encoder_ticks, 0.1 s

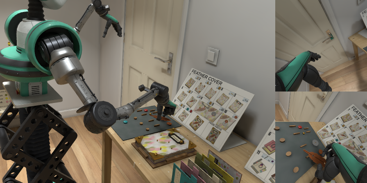R joints 15 44 -14 98 50 -62 -7, 510 -301 63, -1 0 -100, 93 37 -1, 15, tips 18 25 107, 17 66 108, 7 45 63, -10 42 56, -22 42 51. L joints 59 30 -14 103 36 -112 20, 537 259 382, 0 0 -100, -100 0 0, 96, tips 15 12 123, 21 -106 124, 4 -106 125, -13 -107 122, -28 -104 102. Torso joints 321. Base. Camera -260 -1100 651, 56 74 -38, 81 -58 7
2222,2549,1894,3159,2620,1344,1969,15,18,25,107,17,66,108,7,45,63,-10,42,56,-22,42,51,2714,2394,1894,3218,2456,774,2270,96,15,12,123,21,-106,124,4,-106,125,-13,-107,122,-28,-104,102,321,0,0,2048

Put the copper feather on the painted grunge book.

2125,2645,1979,3150,2821,1368,1752,0,19,40,100,20,52,101,7,45,63,-10,42,56,-21,41,51,2714,2394,1893,3218,2455,774,2270,96,15,12,123,21,-106,124,4,-106,125,-13,-107,122,-28,-104,102,321,0,0,2048
